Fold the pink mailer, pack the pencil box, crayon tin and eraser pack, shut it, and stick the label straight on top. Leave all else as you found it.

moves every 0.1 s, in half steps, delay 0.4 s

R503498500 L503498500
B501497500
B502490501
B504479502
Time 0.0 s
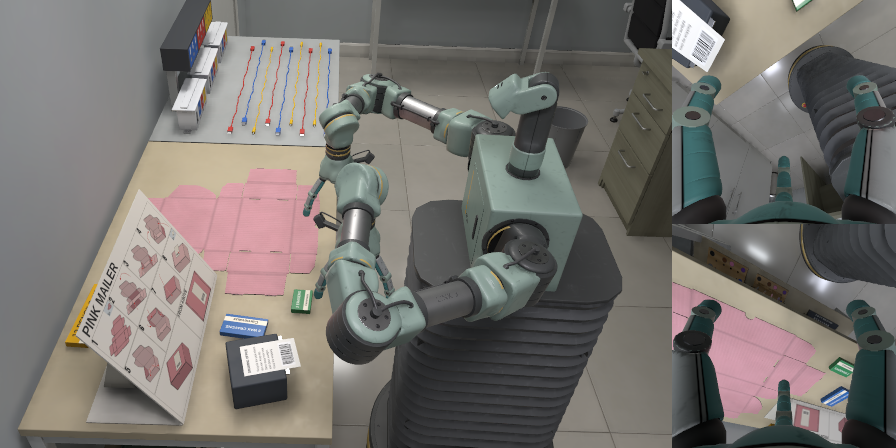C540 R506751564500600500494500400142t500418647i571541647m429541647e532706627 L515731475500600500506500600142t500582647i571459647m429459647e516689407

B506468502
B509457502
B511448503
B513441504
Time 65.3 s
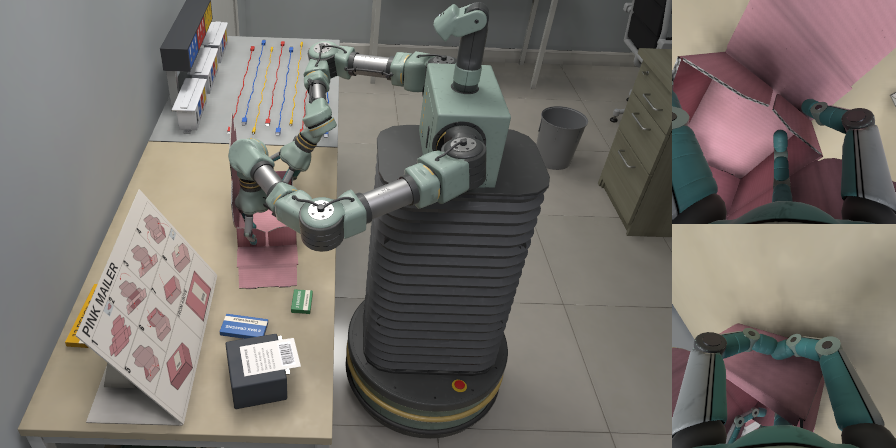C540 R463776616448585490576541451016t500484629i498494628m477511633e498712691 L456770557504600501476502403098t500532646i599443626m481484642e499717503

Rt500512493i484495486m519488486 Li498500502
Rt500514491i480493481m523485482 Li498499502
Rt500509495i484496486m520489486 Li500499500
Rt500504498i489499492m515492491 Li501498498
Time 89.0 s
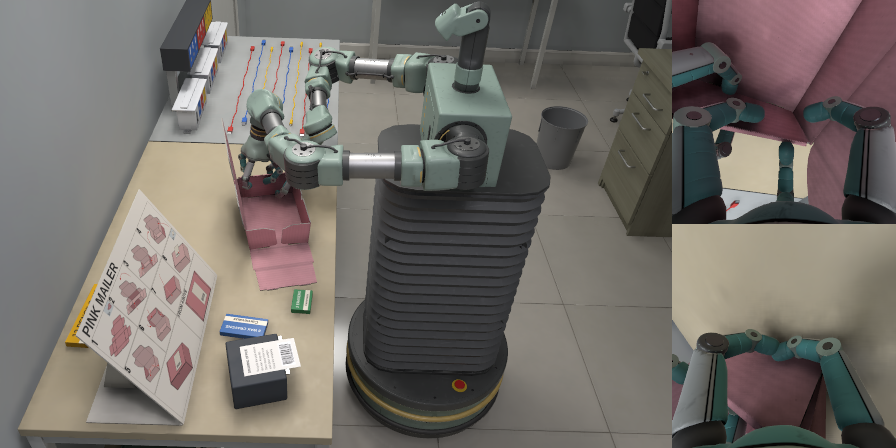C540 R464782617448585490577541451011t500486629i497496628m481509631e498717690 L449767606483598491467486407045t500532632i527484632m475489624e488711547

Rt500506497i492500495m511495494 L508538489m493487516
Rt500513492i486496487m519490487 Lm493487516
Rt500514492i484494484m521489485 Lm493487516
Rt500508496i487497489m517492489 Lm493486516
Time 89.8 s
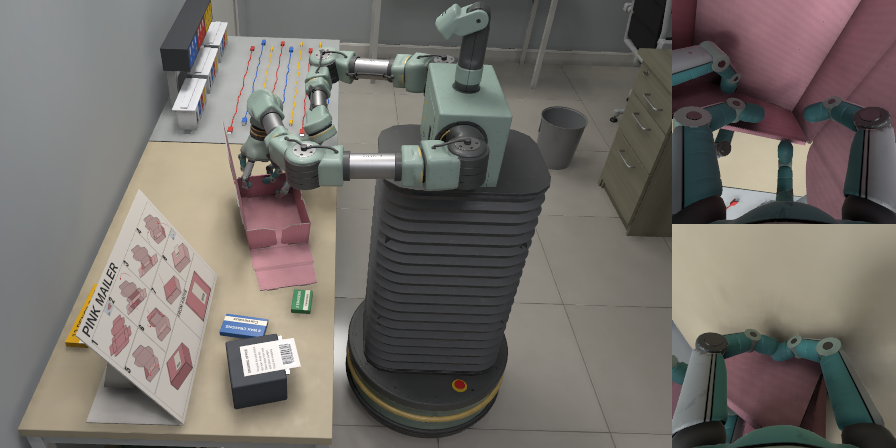C540 R464782617448585490577541451012t500485629i497495628m481509631e498717690 L448767606483598492467487407044t500532632i527484632m476488625e488711547

Rt500498500i499505501m504499498 L509546487m493484515
Rt500507495i492500493m512494492 L510550490
Rt500514491i485495485m519490486 Lm492484515
Rt500514492i484494484m520489485
Rt500507496i487497488m517491488
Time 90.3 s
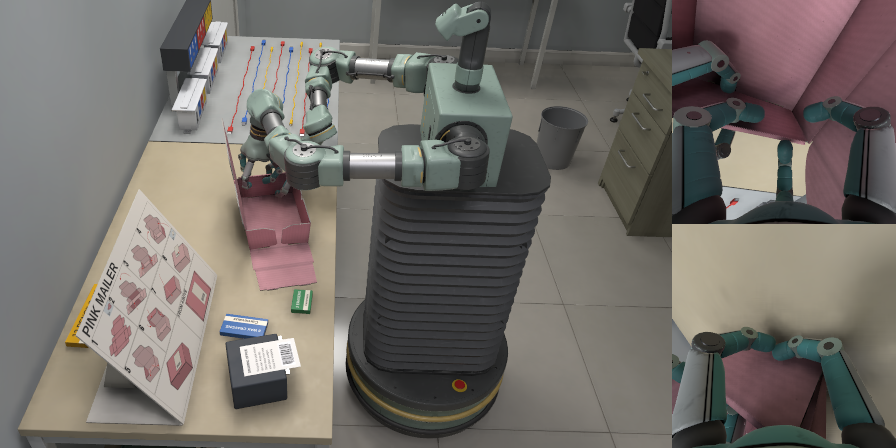C540 R464782617448585490577541451014t500480631i498497629m481510632e498717691 L448767606483598492467487407044t500532632i527484632m476488626e488711547

Rt500502499i491500494m512494493
Rt500498501i496504499m507497497 Lm491483516
Rt500494503i501507503m502501500
Lm491482516
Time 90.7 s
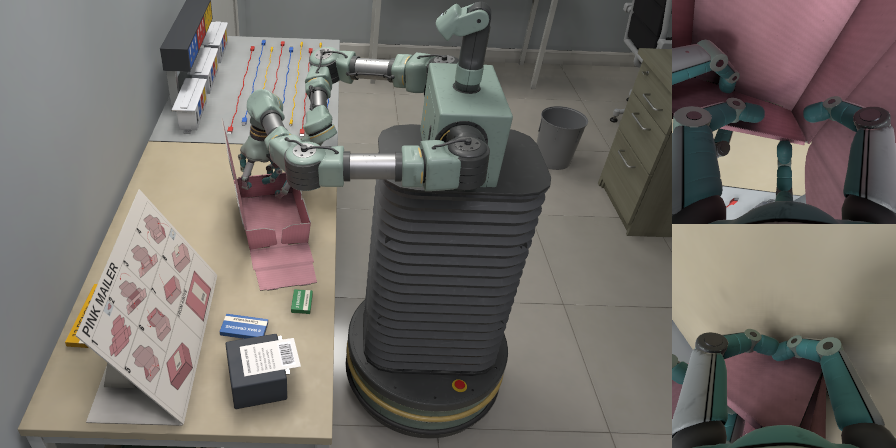C540 R464782617448585490577541451012t500485629i497495628m481509631e498717690 L448767606482598492467487406044t500532632i527484632m477487625e488711547

hold
Rt500505497i494501496m509496495
Rt500512493i487497489m516491489
Rt500515491i483494483m520489484 Lm490481515
Rt500509495i486496487m518491487
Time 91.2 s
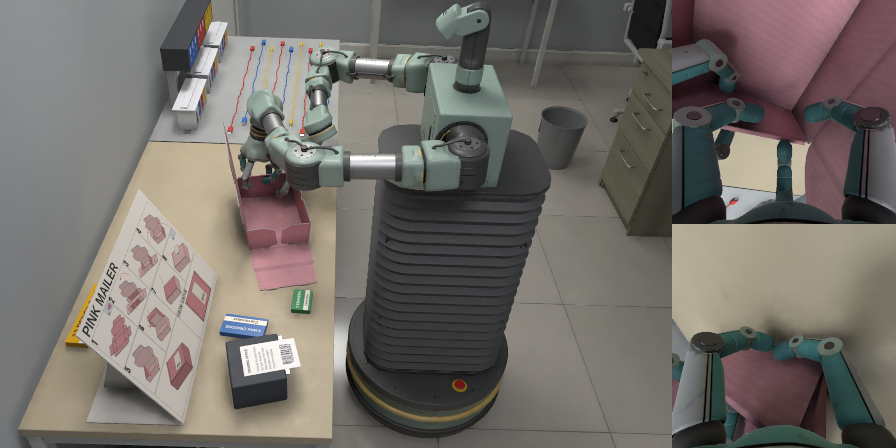C540 R464782617448585490576541451015t500480631i498497629m481511632e498717691 L448767606482598492467487406044t500532632i527484632m477487625e488711547

Rt500504498i490500492m513494492
Rt500499500i495503497m508497495 L511550491
Rt500495502i500506502m502500499 L511554491
Rt500495502i501507502 L511556491
Lm491482516
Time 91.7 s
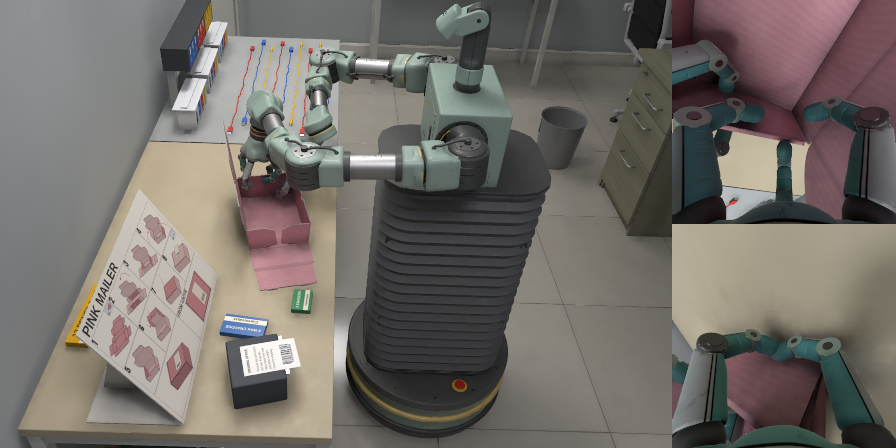C540 R464782617448585490577541451011t500485629i497495628m481510632e498717690 L448767606483598492467487406044t500532632i527484632m476487625e488711547

Rt500504498i494501496m508496495 Lm492482516
Rt500511493i487497489m516491489 Lm493482516
Rt500515491i483494484m520489485
Rt500510494i485496486m519490486 Lm493483516
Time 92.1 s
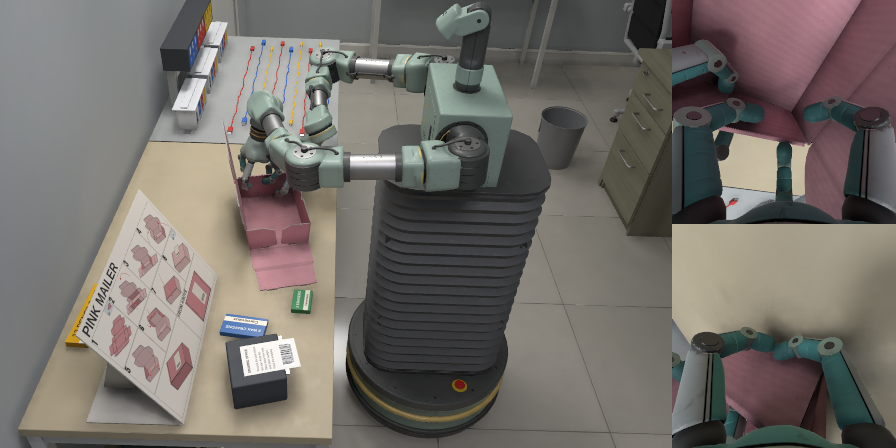C540 R464782617448585490576541451014t500480631i498497629m481510632e498717691 L448768606482598493467487406045t500532632i527484632m476487623e488712546

Rt500504498i490499492m514493491
Rt500499500i494502497m509496495
R500500497t500495502i499505501m504499499 Lm494483516
R498502496t500495503i501507503m502500500 Lm494483517
